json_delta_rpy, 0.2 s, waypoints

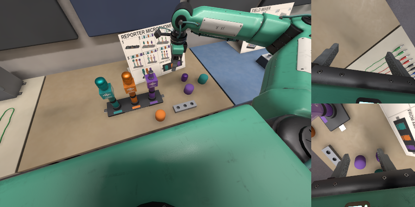R 535 -251 190, 0 1 -100, 95 -32 0, 64. L 448 459 298, -1 0 -100, -60 80 1, 110. Base. Camera 118 -19 567, 48 -15 -86, -30 -95 0

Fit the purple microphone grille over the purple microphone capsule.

{"right": {"position": {"x": 9.3, "y": -39.8, "z": -34.7}, "rotation": {"roll": -0.2, "pitch": -0.4, "yaw": 16.0}}, "left": {"position": {"x": 0.4, "y": 0.2, "z": -0.6}}, "base": {"forward": 0.1, "left": -0.1, "turn_left": 0.0}}
